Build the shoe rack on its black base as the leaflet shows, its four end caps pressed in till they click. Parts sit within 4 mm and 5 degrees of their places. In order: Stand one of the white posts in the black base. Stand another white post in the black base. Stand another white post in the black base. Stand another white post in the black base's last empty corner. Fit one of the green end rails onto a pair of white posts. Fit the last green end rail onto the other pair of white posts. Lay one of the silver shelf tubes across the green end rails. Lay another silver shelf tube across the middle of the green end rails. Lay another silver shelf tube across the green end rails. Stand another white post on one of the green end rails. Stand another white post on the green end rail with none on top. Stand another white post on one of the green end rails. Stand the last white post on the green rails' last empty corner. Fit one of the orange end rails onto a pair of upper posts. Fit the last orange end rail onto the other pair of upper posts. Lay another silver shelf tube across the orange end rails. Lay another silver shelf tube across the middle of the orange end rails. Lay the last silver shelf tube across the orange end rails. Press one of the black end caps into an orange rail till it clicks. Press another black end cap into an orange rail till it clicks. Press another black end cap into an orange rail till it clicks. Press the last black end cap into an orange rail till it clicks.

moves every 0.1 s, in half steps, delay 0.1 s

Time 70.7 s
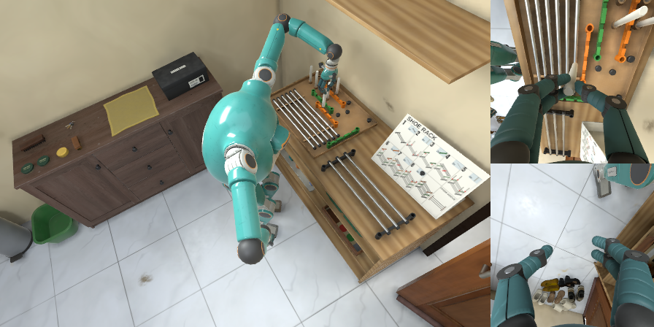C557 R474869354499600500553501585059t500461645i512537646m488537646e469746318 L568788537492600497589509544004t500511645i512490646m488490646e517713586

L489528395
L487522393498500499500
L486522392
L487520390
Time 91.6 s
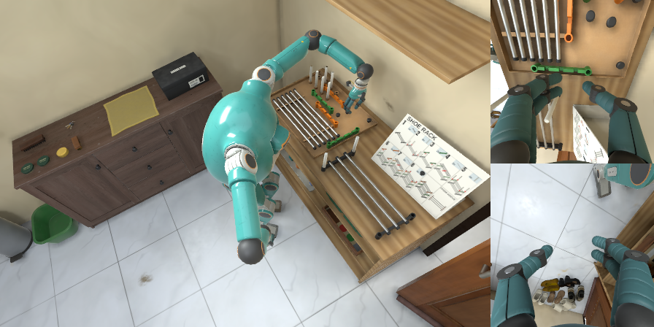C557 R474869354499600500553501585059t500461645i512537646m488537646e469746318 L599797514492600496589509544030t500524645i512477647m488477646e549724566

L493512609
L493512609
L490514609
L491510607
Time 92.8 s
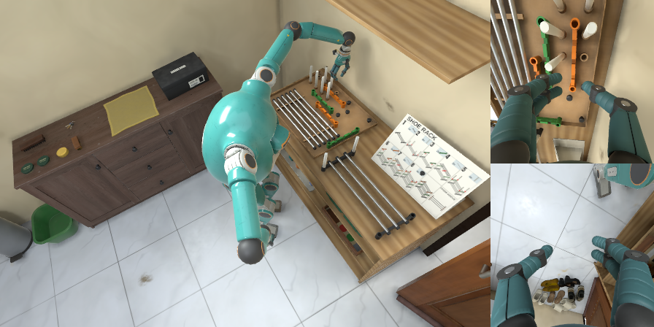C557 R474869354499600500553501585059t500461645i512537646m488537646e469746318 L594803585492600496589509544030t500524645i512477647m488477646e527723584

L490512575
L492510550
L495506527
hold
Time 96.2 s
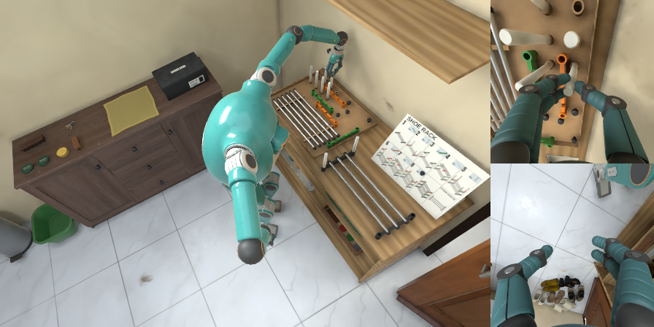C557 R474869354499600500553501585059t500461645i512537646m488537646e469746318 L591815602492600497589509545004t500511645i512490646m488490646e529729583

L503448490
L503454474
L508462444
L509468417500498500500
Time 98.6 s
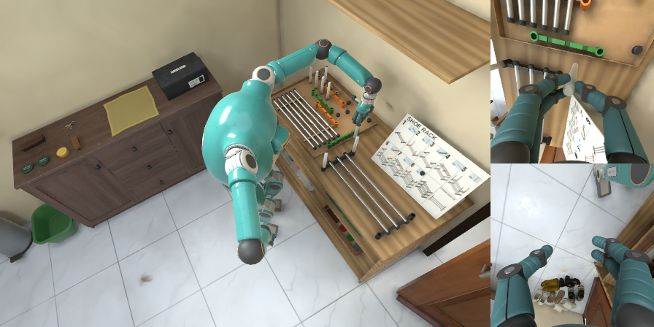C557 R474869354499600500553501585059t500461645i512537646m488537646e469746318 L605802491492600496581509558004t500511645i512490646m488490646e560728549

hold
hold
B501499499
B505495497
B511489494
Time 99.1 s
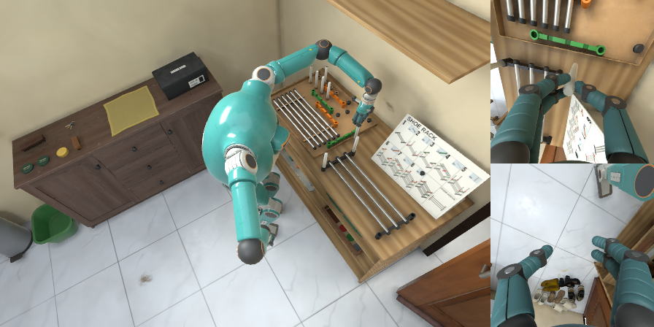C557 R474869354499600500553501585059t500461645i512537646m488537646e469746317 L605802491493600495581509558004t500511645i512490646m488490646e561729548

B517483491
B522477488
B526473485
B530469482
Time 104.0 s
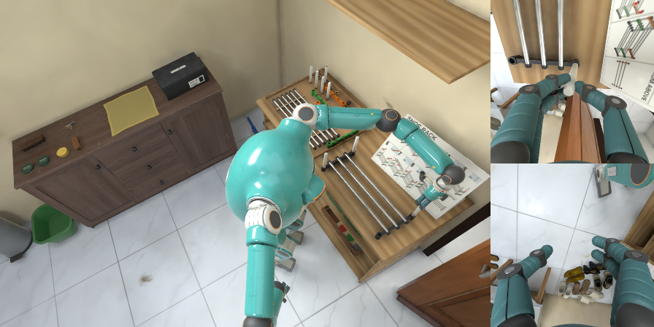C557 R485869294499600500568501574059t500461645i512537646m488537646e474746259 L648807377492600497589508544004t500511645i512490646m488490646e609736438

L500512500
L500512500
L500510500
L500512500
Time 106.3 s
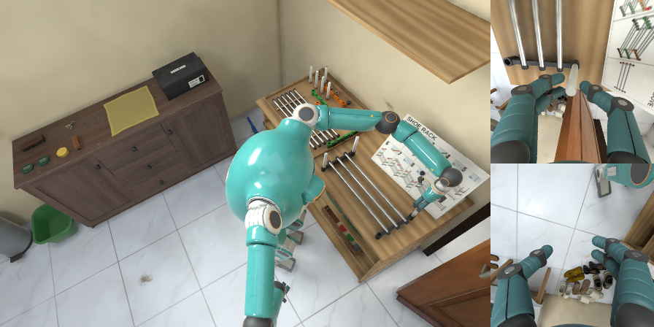C557 R485869294499600500568501574059t500461645i512537646m488537646e474746259 L648811377492600497589508544022t500520645i512481647m488481646e609738437

L500476500
L500456503
L498450509
L492456522
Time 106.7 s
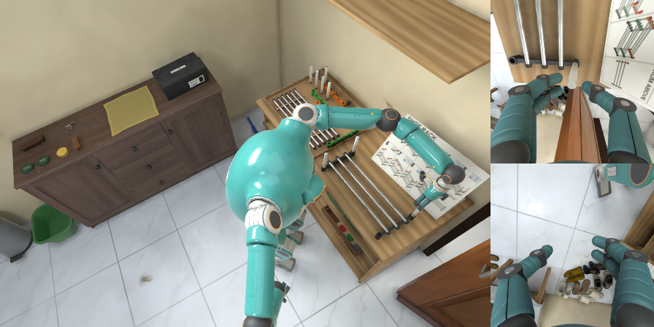C557 R485869294499600500568501574059t500461645i512537646m488537646e474746259 L648805377492600497589508544029t500524645i512477647m488477646e609736438

L484464547
L478474573
L472484594
L467490602
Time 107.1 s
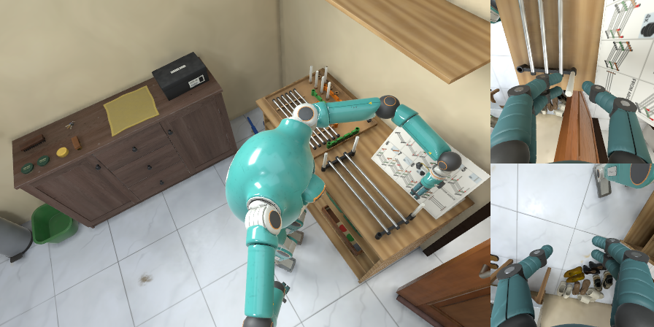C557 R485869294499600500568501574059t500461645i512537646m488537646e474746259 L645798389493600497589508544030t500524645i512477647m488477646e610730451

L466494604
L466498604
L466502607
L466502607
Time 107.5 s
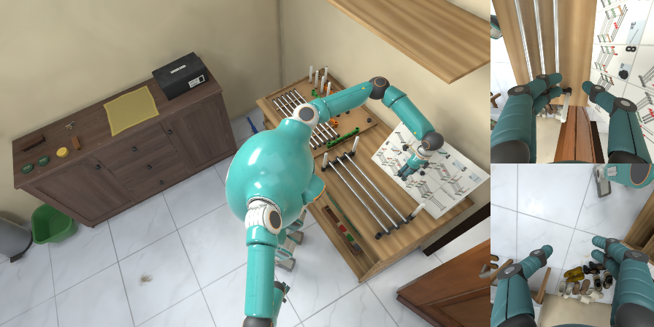C557 R485869294499600500568501574059t500461645i512537646m488537646e474746259 L637797411493600497589508544030t500524645i512477647m488477646e605726474

L466504604
L466504604
L466506604
L467506605
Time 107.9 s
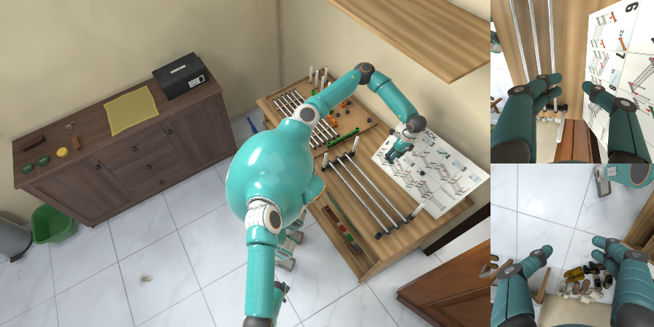C557 R485869294499600500568501574059t500461645i512537646m488537646e474746259 L630798434493600497589508544030t500524645i512477647m488477646e595723494

L467506605
L466506604
L466508604
L467508605
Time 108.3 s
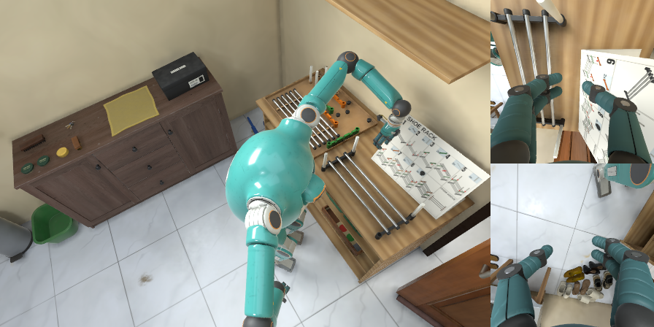C557 R485869294499600500568501574059t500461645i512537646m488537646e474746259 L623799456492600497589508544030t500524645i512477647m488477646e581718509

L467506605
L466506604
L466506604
L466506604499500502500
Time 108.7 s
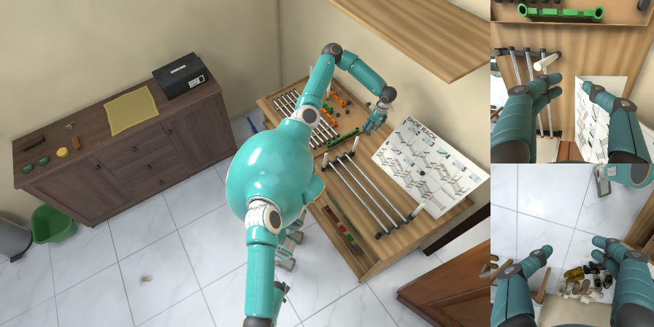C557 R485869294499600500568501574059t500461645i512537646m488537646e474746259 L615801479492600497589508544030t500524645i512477647m488477646e565712518

L466506604e439480517
L466506604e442484514
L466504604e447484511
L464504606
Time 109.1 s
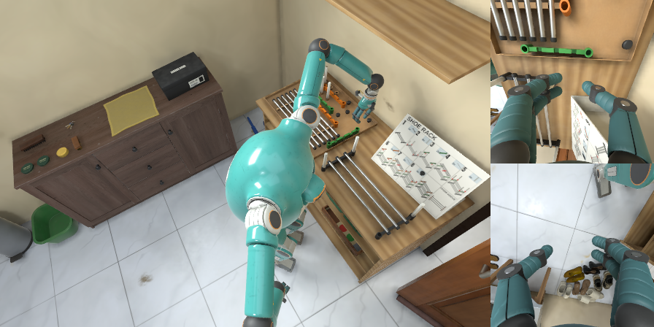C557 R485869294499600500568501574059t500461645i512537646m488537646e474746259 L608802501492600496589509544030t500524645i512477647m488477646e551707522

L467502605
L466504604
L464502606
L466502604e476500504
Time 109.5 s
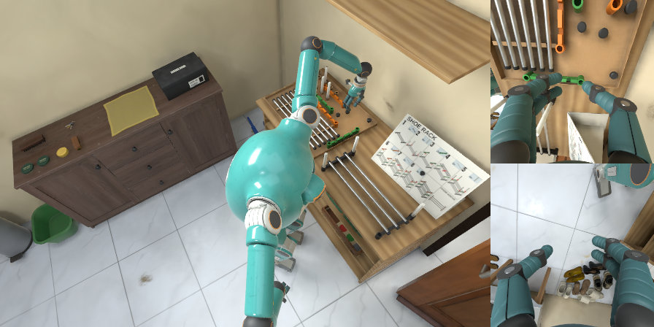C557 R485869294499600500568501574059t500461645i512537646m488537646e474746259 L600803524492600496589509544030t500524645i512477647m488477646e543704523

L466502604e483506504
L466504604e491508505
L466504607e499510504
L467504605e509516505
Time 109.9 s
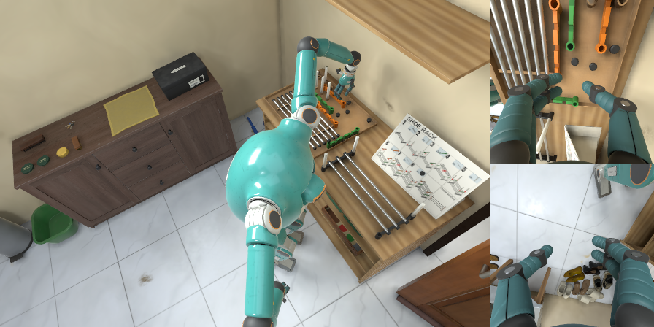C557 R485869294499600500568501574059t500461645i512537646m488537646e474746259 L593803546492600496589509544030t500524645i512477647m488477646e539705523

L468506604e517522504
L470508602
L470510595500498500500
L475510583
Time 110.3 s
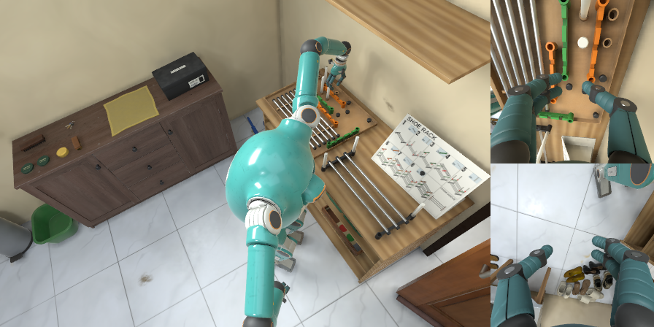C557 R485869294499600500568501574059t500461645i512537646m488537646e474746259 L586804568492600496589509545030t500524645i512477647m488477646e543709524

L484506560
L489502538
L494502523
hold
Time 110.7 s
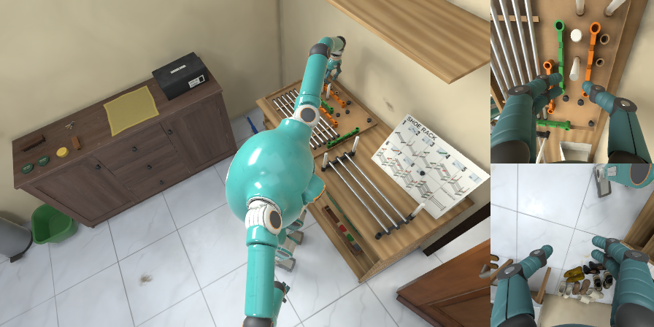C557 R485869294499600500568501574059t500461645i512537646m488537646e474746259 L583805580492600496589509545030t500524645i512477647m488477646e553715524

L500502503
hold
hold
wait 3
L502514501501502498500t500495500i500505500m500505500
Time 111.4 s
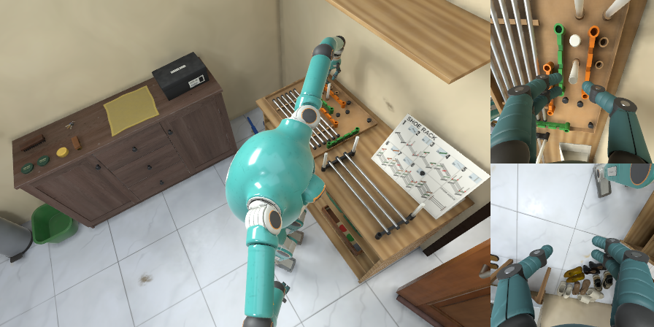C557 R485869294499600500568501574059t500461645i512537646m488537646e474746259 L582806580492600496589509545030t500524645i512477647m488477646e556715523

L502526501
L503532500i500505500
L502532501t500496499i500504499m500503499
L500528500t500499500i500501500m500501500
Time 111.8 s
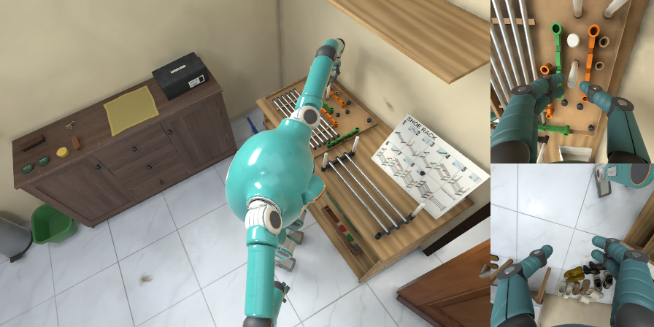C557 R485869294499600500568501574059t500461645i512537646m488537646e474746259 L583810581493600497589508545021t500519645i512481647m488481646e560717522

L499522502
L500512500
hold
hold
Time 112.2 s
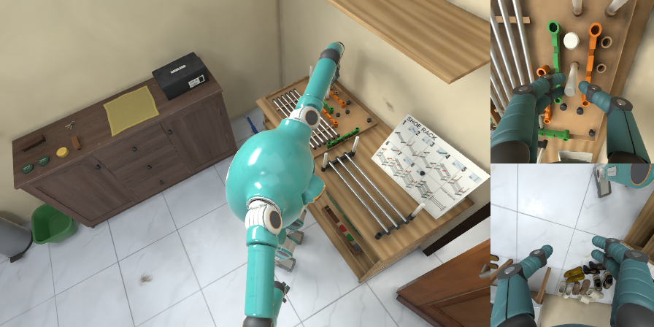C557 R485869294499600500568501574059t500461645i512537646m488537646e474746259 L582815581492600497589508544019t500518645i512482647m488482646e564721521

Lt500496500i500504500m500504500
Li500505500
Lt500495500i500505500m500505500
Lt500495500i500505500m500505500
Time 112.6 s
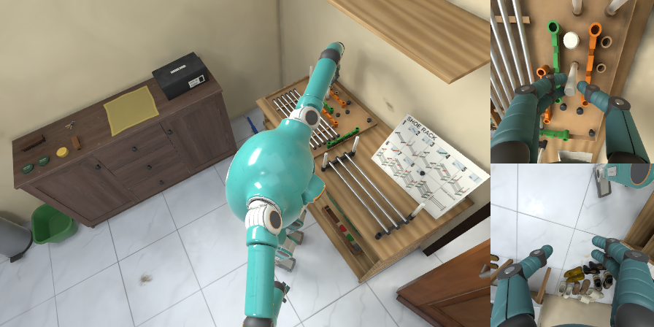C557 R485869294499600500568501574059t500461645i512537646m488537646e474746259 L583815581493600497589508544013t500515645i512486647m488485646e564721521

Lt500495500i500505500m500505500
Lt500501500i500505500m500502500
Lt500497499i500503499m500502499
Lt500490496i500507497m500507497
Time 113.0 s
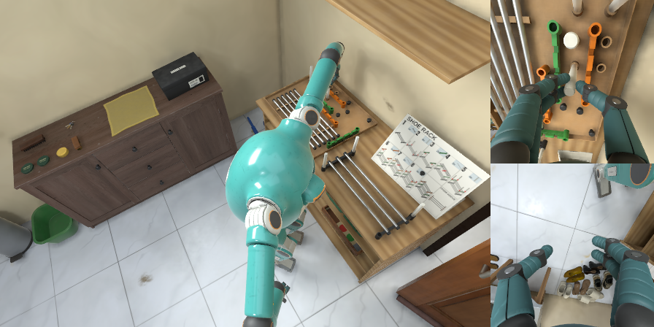C557 R485869294499600500568501574059t500461645i512537646m488537646e474746259 L583815581493600497589508544008t500514646i512489647m488488647e564721521

Lt500484492i500510495m500511495
Lt500487494i500508496m500508496
Lt500488495i500509496m500509497
hold
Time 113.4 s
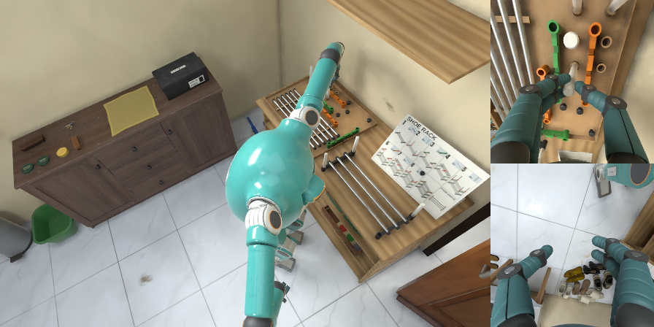C557 R485869294499600500568501574059t500461645i512537646m488537646e474746259 L583815581493600497589508544004t500511645i512490646m488489646e564721521

hold
L500478500
L501458498
L502452488e455456507
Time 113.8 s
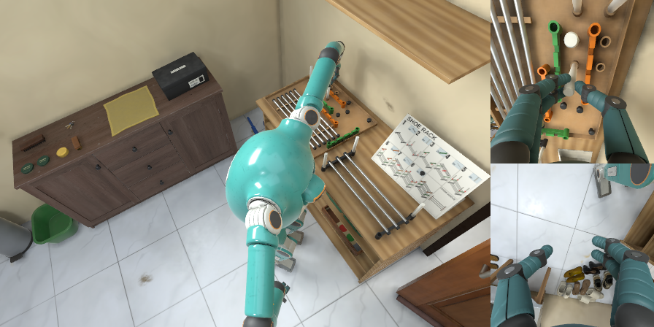C557 R485869294499600500568501574059t500461645i512537646m488537646e474746259 L583812581492600497589508545004t500511645i512490646m488489646e563720521

L507460472e455452504
L517466449
L528474422
L532480405
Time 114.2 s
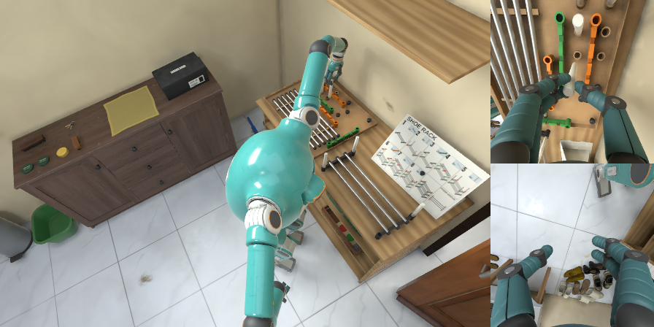C557 R485869294499600500568501574059t500461645i512537646m488537646e474746259 L585804573493600497589508545004t500511645i512490646m488489646e552709522

L532484396
L531490393
L533494395
L531496393
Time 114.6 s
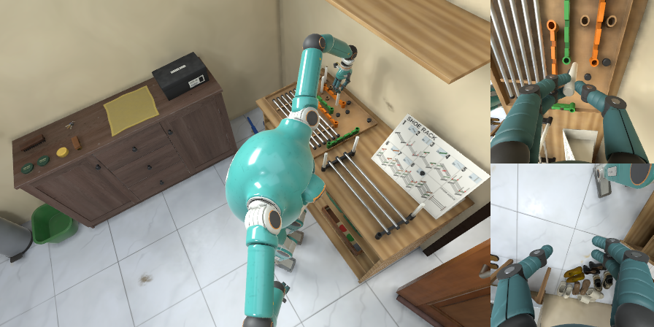C557 R485869294499600500568501574059t500461645i512537646m488537646e474746259 L592801550493600497589508544004t500511645i512490646m488489646e545700520

L531496393e494488495
L530496392
L531496393
L528500394
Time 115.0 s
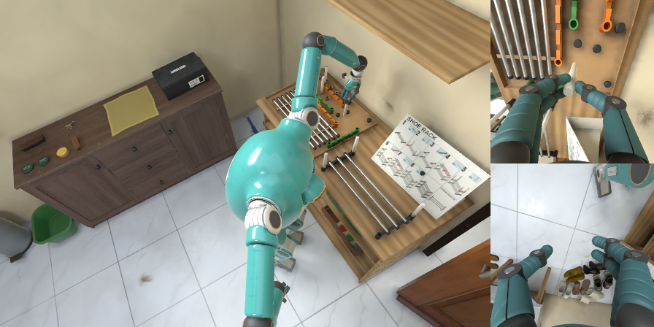C557 R485869294499600500568501574059t500461645i512537646m488537646e474746259 L599800528493600497589508544004t500511645i512490646m488489646e544696518

L527502392
L525502391
L525500391
L523500391
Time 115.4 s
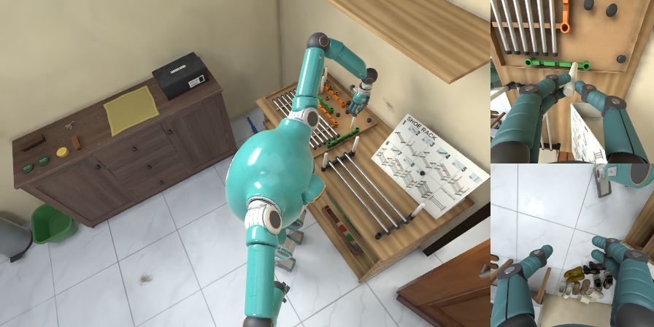C557 R485869294499600500568501574059t500461645i512537646m488537646e474746259 L605800504493600497589508544004t500511645i512490646m488489646e549697518

L521502390
L520502392
L517502392
L513502391
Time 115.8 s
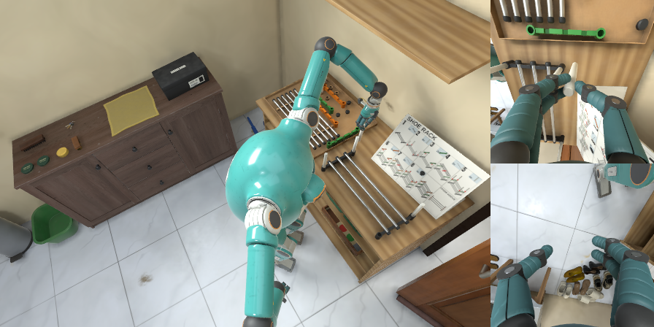C557 R485869294499600500568501574059t500461645i512537646m488537646e474746259 L609800481492600497589508544004t500511645i512490646m488489646e557704518

L510502388
L507502389
L505502390e571566473
L503500390e572560464
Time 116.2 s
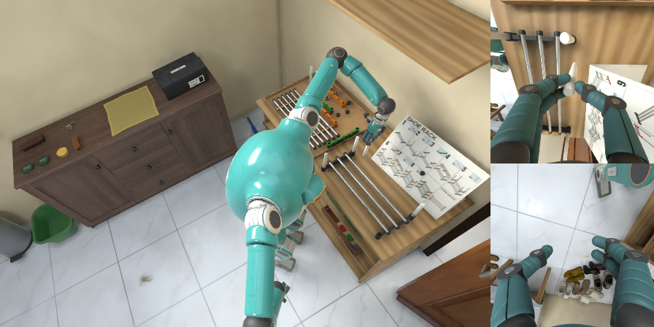C557 R485869294499600500568501574059t500461645i512537646m488537646e474746259 L611801457492600496589508544004t500511645i512490646m488489646e570717516

L500500388e575558450
L494506388
L498494389
L493502390
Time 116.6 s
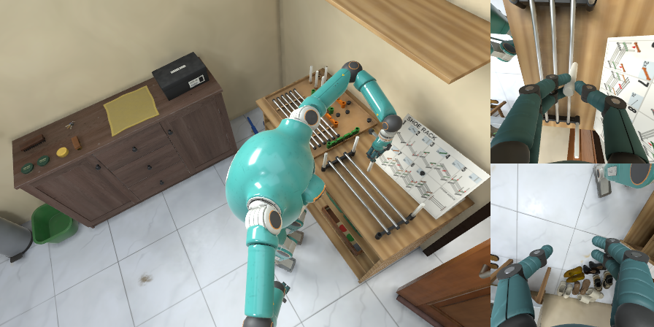C557 R485869294499600500568501574059t500461645i512537646m488537646e474746259 L611801433492600497589508544004t500511645i512490646m488489646e586730506

L491502389
L490502390
L490502390
L490502390e542522400
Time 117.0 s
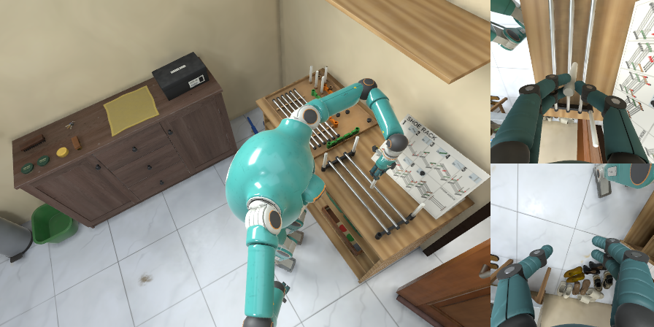C557 R485869294499600500568501574059t500461645i512537646m488537646e474746259 L609801410492600497589508544004t500511645i512490646m488489646e600740488

L488502389e536508394
L490502390e528504394
L490504390
L491506391
